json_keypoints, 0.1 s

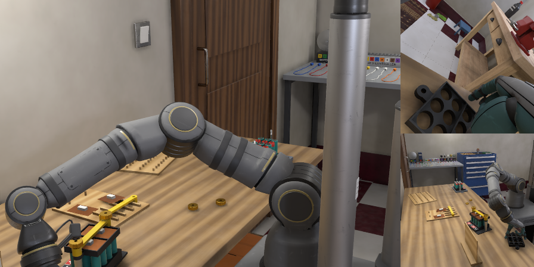R 296 391 22, 0 0 -100, -93 38 0, 56, tips 13 -7 104, 13 86 105, 5 37 62. Base. Camera -253 848 573, 51 -81 -30, -85 -53 -3
{"arm": {"points": [295.1, 390.9, 142.2, 330.8, 377.1, 22.3, 260.3, 405.7, 22.1], "thumb": [12.8, -7.1, 104.3], "index": [12.6, 86.0, 104.7], "middle": [5.1, 37.1, 61.8]}, "base": [0.0, 0.0, 0.000]}

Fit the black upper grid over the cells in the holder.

{"arm": {"points": [294.7, 390.8, 132.4, 330.4, 377.1, 12.5, 259.9, 405.7, 12.4], "thumb": [12.8, -7.1, 104.5], "index": [12.6, 85.9, 105.1], "middle": [5.1, 37.2, 61.2]}, "base": [0.1, 0.2, 0.000]}
